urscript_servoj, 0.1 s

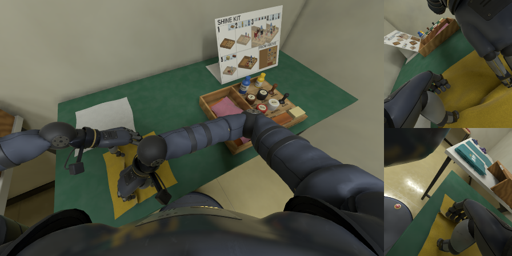R joints 60 0 -90 116 64 -68 -2, 201 162 22, 2 -5 -100, -41 91 -5, 55, tips 15 12 124, 21 82 125, 4 82 125, -13 82 122, -27 85 109. L joints 71 85 -96 133 88 -35 -25, 348 226 23, 2 -5 -100, -41 91 -5, 55, tips 15 -12 125, 21 -82 125, 4 -82 125, -13 -82 122, -28 -84 109. Torso joints 627. Base. Head -3 57. Camera 120 -3 525, 54 -3 -84, -5 -100 0
servoj([1.0501, 0.0012, -1.5700, 2.0255, 1.1136, -1.1951, -0.0292]) # right
rq_move(110) # right
set_thumb([0.015, 0.012, 0.124]) # right
set_index([0.021, 0.082, 0.125]) # right
set_middle([0.004, 0.082, 0.125]) # right
set_ring([-0.013, 0.082, 0.122]) # right
set_little([-0.027, 0.085, 0.109]) # right
servoj([1.2364, 1.4897, -1.6833, 2.3214, 1.5324, -0.6087, -0.4433]) # left
rq_move(109) # left
set_thumb([0.015, -0.012, 0.125]) # left
set_index([0.021, -0.082, 0.125]) # left
set_middle([0.004, -0.082, 0.125]) # left
set_ring([-0.013, -0.082, 0.122]) # left
set_little([-0.028, -0.084, 0.109]) # left
set_torso([0.627])
set_base([0.000, 0.000, 0.0000])
set_head([-0.0512, 1.0017])

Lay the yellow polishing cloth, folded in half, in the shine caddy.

servoj([1.0405, 0.0045, -1.5817, 2.0193, 1.1019, -1.1852, -0.0358]) # right
rq_move(109) # right
set_middle([0.004, 0.081, 0.125]) # right
servoj([1.2215, 1.4821, -1.6915, 2.3126, 1.5163, -0.5918, -0.4430]) # left
set_thumb([0.015, -0.011, 0.125]) # left
set_base([0.000, 0.000, -0.0002])
set_head([-0.0534, 0.9993])
